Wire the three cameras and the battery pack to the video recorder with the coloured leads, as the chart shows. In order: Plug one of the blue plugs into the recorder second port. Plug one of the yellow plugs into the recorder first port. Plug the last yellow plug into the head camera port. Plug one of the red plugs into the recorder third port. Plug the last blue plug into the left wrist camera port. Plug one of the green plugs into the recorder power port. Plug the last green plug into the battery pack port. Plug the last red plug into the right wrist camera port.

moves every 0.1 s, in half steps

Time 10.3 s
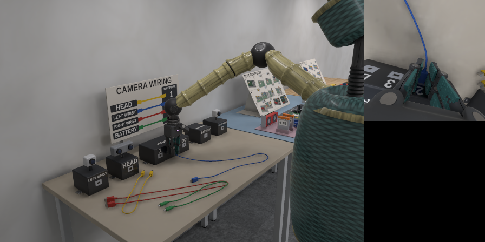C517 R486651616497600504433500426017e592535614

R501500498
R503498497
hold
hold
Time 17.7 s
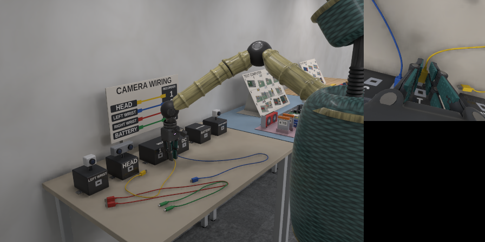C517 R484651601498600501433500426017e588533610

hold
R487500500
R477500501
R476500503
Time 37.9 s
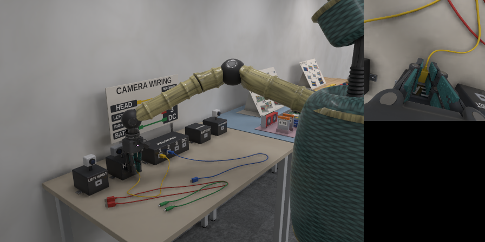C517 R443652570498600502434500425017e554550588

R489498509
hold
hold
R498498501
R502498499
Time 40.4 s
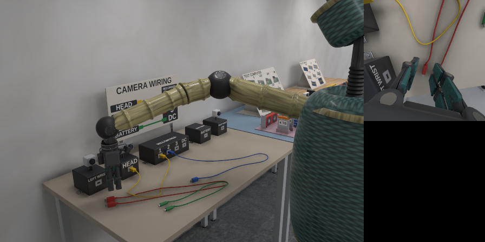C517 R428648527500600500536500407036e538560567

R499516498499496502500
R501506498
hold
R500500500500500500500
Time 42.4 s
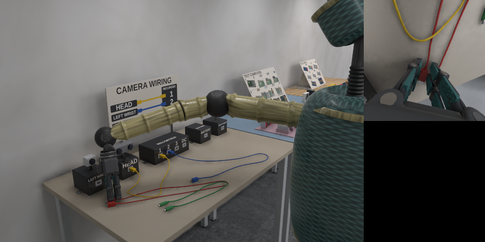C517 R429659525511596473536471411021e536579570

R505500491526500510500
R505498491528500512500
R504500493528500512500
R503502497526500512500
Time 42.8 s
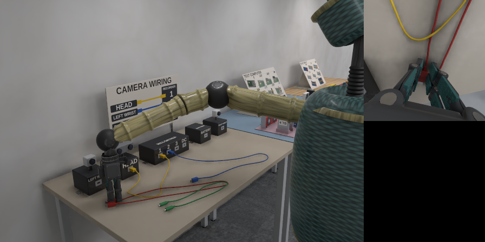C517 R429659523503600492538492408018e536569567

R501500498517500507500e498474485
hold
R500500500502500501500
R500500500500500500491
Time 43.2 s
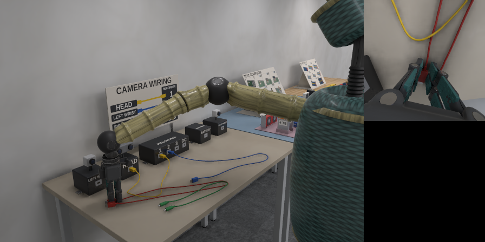C517 R429660524500600500538500407018e536565565

R501500498500500500491
R501500498500500500491
hold
hold
hold
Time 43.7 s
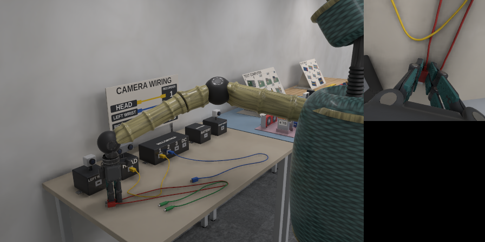C517 R429660523500600500538500407017e536565565

R505470506500502500500
R514442517500506500500e519464522
R532426539500512500500e536448546
R551430561500520500500e550438563
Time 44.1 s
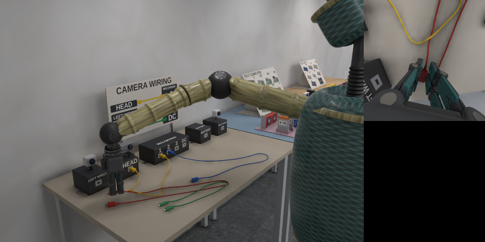C517 R433650527499600500533501406017e540558570

R561434576498526499500e562434572
R570442581499528498500e568440574
R573454586501530498500e572446573
R574464588501530498500e575452570
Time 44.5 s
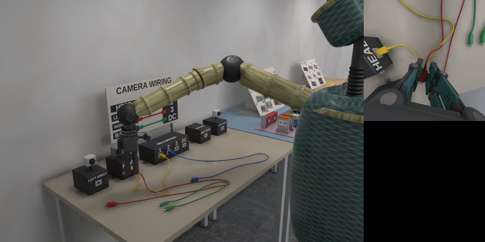C517 R445638541499600500517500401017e555544586

R575474591498530499500e578458569
R577480593500532500500e581462565
R578490596501532498500e582468562
R579498594501532498500e579474557
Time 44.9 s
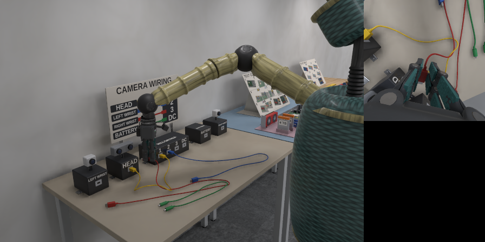C517 R464633563498600500491500400017e572536600

R579508594500532500500e580480555
R579512594500532500500e580486553
R579516592501532498500e578490548
R577516591501532498500e576492545
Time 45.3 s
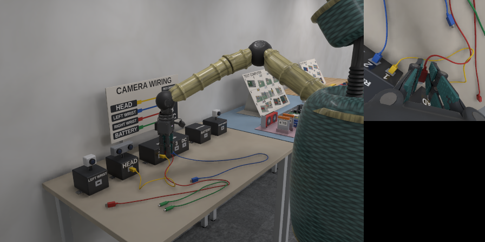C517 R482636583497600501467500406017e590532611

R575518591500532500500e577494541
R575518593500532500500e578498540
R572522594502530501500e573502536
R566526594502530501500e568506532
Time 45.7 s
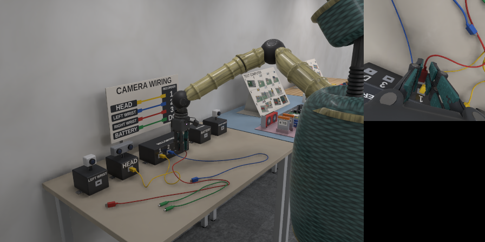C517 R496639600497600501448499414017e607532620

R550532592502528499500e550514527
R532536584501522498500
R507534562500514500500
R489528536
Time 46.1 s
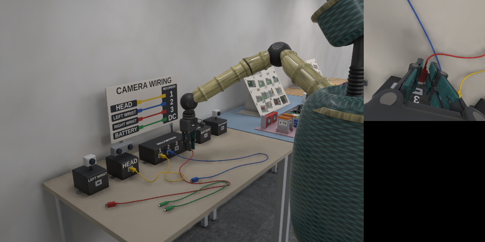C517 R506647620497600502433499426017e614536625

R485518516
R488508507
R494500505502500501500
R497500503
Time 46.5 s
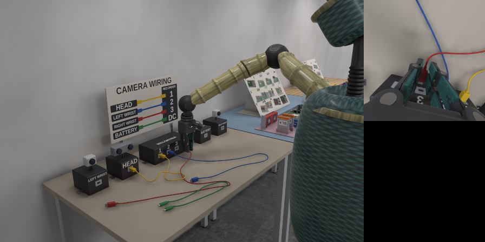C517 R504650623497600502432500426017e612538625

hold
hold
hold
R501498498
hold
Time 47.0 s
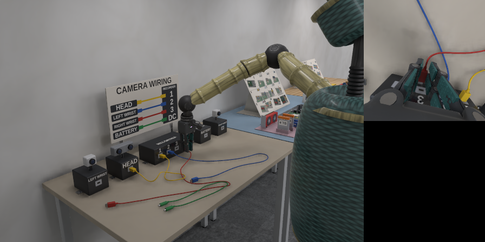C517 R503650623497600503433500426017e612538625

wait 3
R499498498
hold
hold
R500500500
hold
hold
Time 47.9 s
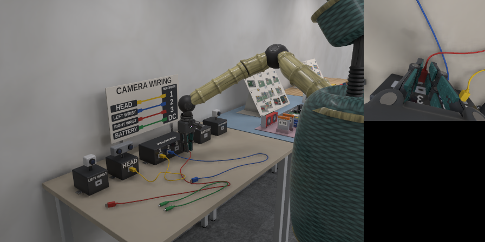C517 R503650623497600503433500426017e612538624

hold
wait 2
R487502500499500498500
R476504503e478516498
R476504505
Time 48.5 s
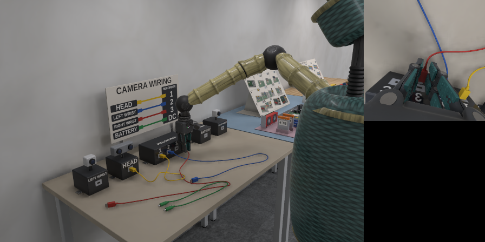C517 R501650623498600502432500426017e609540624

R483502508
R487498509
R489498509
R487500509
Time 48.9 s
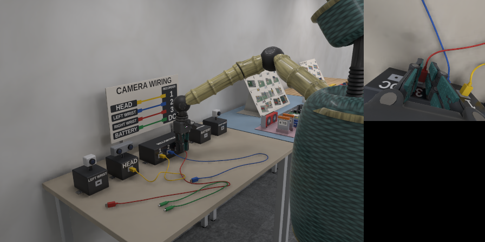C517 R497651626498600502432500426017e606541624

R486500511
R486498511
R486498513
R488500511501500502500
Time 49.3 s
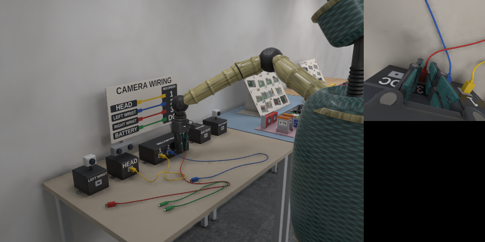C517 R496651627499600501433500426017e605542623

hold
hold
R498498501
R501498498
R503498497
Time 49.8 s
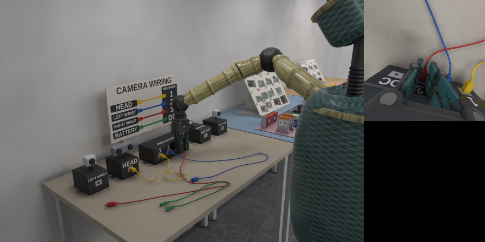C517 R496651627499600501433500426017e605542623

hold
hold
R501498496500500500514
hold
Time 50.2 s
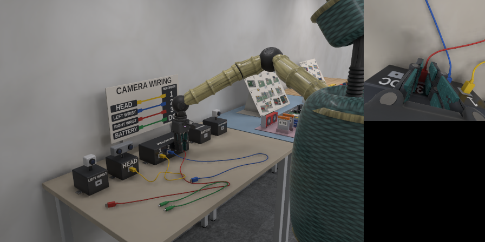C517 R496651627498600502433500426017e605541623

hold
hold
R501492498e503502503
R503480497e510496503
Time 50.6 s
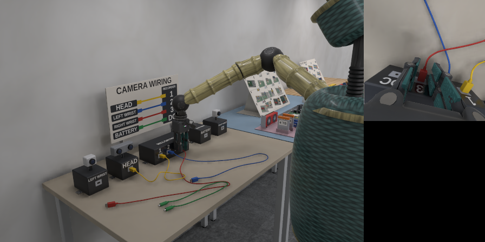C517 R496649627498600502433500426031e606541624

R512468481500494500500
R523460457500484500500
R530462425501466498500e528470498
R533478395499446498500e520480497
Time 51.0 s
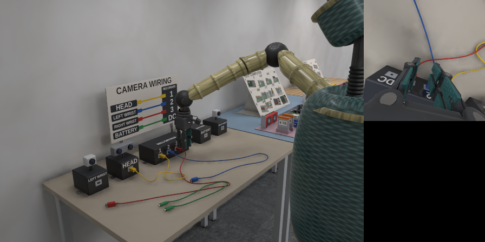C517 R501642615498600502447501415031e610536623

R532494376499432498505e509486496
R531500367499426498500e499490496
R531500365499424498500e490492493
R531500365499424498500e482496491
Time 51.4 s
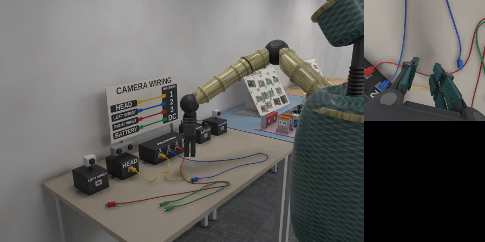C517 R507642586499600501499501400036e611533622

R530508369499426498500e474500488
R528518377499428498500e466504488
R522528404498444499500e464510489
R512538445498470499500e470518495
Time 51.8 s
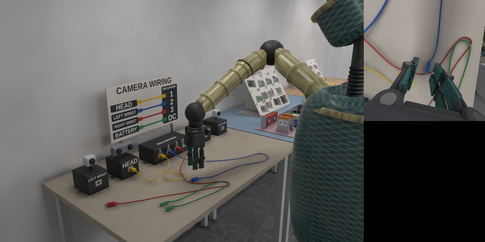C517 R512646564500600501543501410036e604533619

R504536478498488499500e481520501
R502522494
R501506498
R501500498500500500500
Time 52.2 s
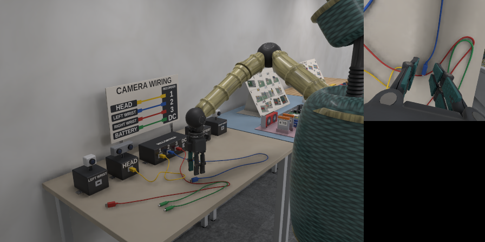C517 R513650562500600500546500411036e601536619

hold
hold
hold
R504508493511498505485
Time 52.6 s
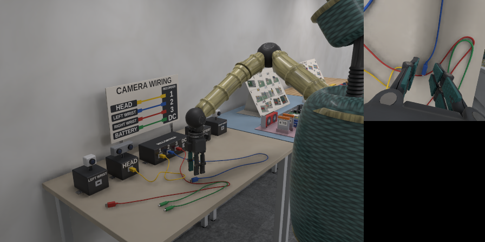C517 R513650562500600501546501411036e601536619

R508516488521496513500
R509518484527496516500e471464464
R510518486527498514500e467468463
R509520492523498513500
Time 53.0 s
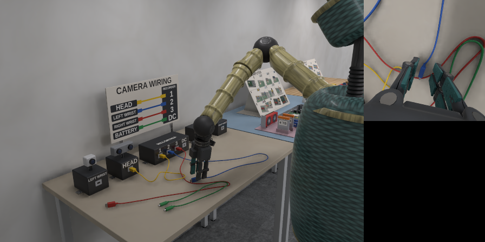C517 R515655559489597520547522415032e595529612

R504518493521498513500
R504518495516498509500
R501516496513498506500
R496510507509500505500
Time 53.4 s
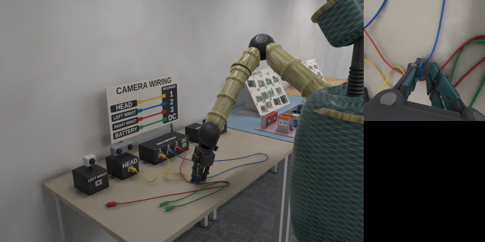C517 R515657558482594531546535419022e589526606

R492508514
R491510518497500497500
R491510518490500493500
R492508514482500489500e522526531
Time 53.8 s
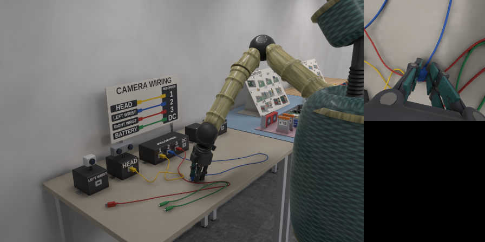C517 R513658562484595527547531417022e590527607

R492506512479500487497e525532536
R493504510477500487500e527534537
R493504510475500484495
R496504507473500484500
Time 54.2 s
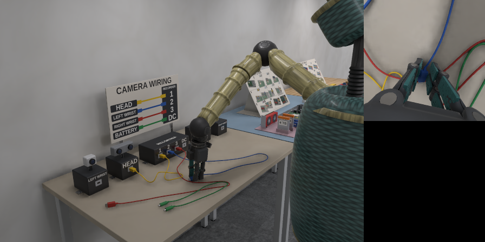C517 R512659564495599509549511414021e595533615

R496504505475500484490
R497504503484500491500
hold
hold
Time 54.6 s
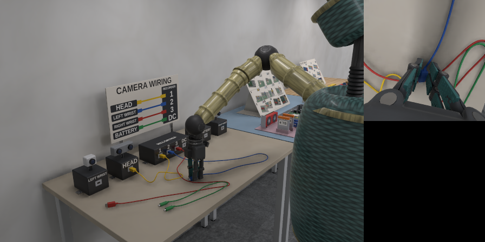C517 R512659564499600500550500413020e598539619

R499506502501500498507
R497508503
R496512505
R496510505
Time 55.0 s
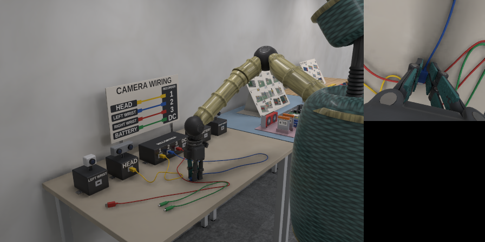C517 R511661565500600500550500413018e597540619

R499504504500502500490
R499502502
hold
R500502500500500500510
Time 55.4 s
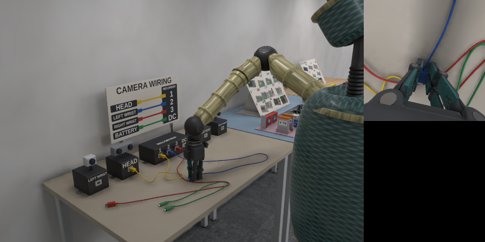C517 R511661565500600500549500413017e597540619

hold
hold
R500502500500498500491
hold
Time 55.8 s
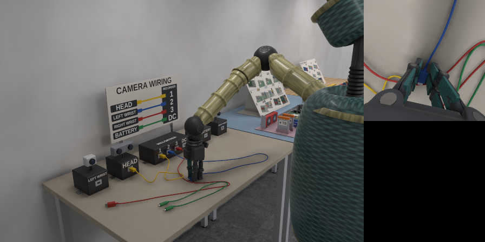C517 R511661565500600500550500413018e597539619

hold
hold
R501500498
R501498498500500500482
hold
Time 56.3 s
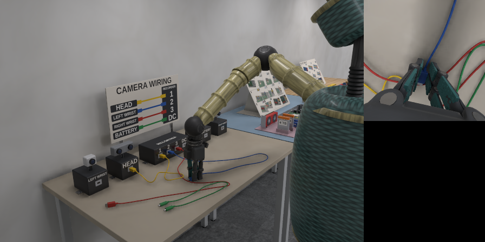C517 R511660565500600501550500413017e597539619

R498498499
hold
R500498500
hold
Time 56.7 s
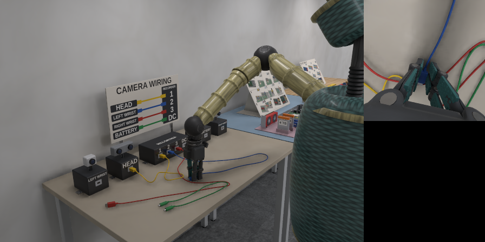C517 R511660565500600500550500413017e597539619

hold
R493468496500504500500e508492500
R482438491500510500500
R454422478500520500500
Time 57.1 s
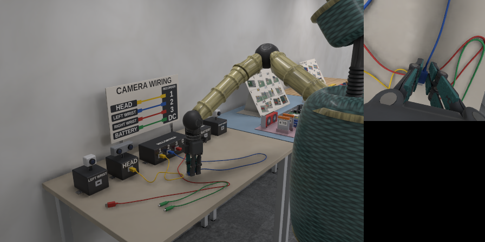C517 R509654565500600500547500411017e599537618

R427422464500532500500e455464455
R405432453501540498500e435472445
R394446448500544500500e423478436
R389464446500548500500e413488429
